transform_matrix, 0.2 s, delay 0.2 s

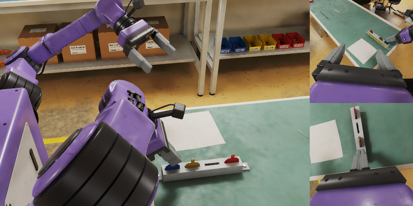R 427 92 62, 52 -2 -85, -3 -100 0, 0. L 440 356 187, 60 -64 -48, -76 -65 -8, 94. Camera 309 -398 605, 12 79 -60, 99 -16 -2
right matrix: 0.852 -0.031 0.523 0.427 -0.026 -1.000 -0.016 0.092 0.524 0.000 -0.852 0.062; gripper: 0.000
left matrix: 0.261 -0.760 0.596 0.440 -0.409 -0.646 -0.644 0.356 0.874 -0.075 -0.479 0.187; gripper: 0.094

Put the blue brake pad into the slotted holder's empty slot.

right matrix: 0.851 -0.031 0.524 0.427 -0.027 -1.000 -0.016 0.093 0.524 -0.001 -0.852 0.059
left matrix: 0.261 -0.760 0.596 0.440 -0.409 -0.646 -0.644 0.356 0.874 -0.076 -0.479 0.187
